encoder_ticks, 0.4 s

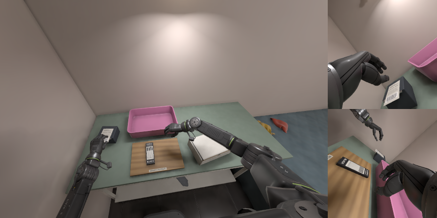R joints 39 38 -58 76 108 -42 -71, 533 -110 138, 11 33 -94, 30 89 34, 26, tips 13 20 105, 17 59 106, 4 59 105, -11 59 102, -23 61 92. L joints -11 22 -3 102 -38 -6 60, 531 275 178, 75 -3 -66, -66 2 -75, 15, tips 12 -26 105, 19 -56 107, 3 -53 106, -11 -52 103, -25 -54 93. Torso joints 901. Base. Head -9 43. Camera 135 -13 756, 72 -11 -68, -15 -99 0
2492,2485,1386,2918,3281,1567,1241,26,13,20,105,17,59,106,4,59,105,-11,59,102,-23,61,92,1924,2295,2011,3207,1611,1979,2726,15,12,-26,105,19,-56,107,3,-53,106,-11,-52,103,-25,-54,93,901,0,0,2048,1950,2536

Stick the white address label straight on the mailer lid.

2493,2484,1386,2918,3281,1567,1241,26,12,20,105,17,59,106,4,58,105,-11,59,102,-23,61,92,1985,2266,2134,2970,1618,2272,2687,37,12,-14,104,17,-64,105,3,-64,106,-11,-64,102,-24,-65,92,901,0,0,2048,1950,2536
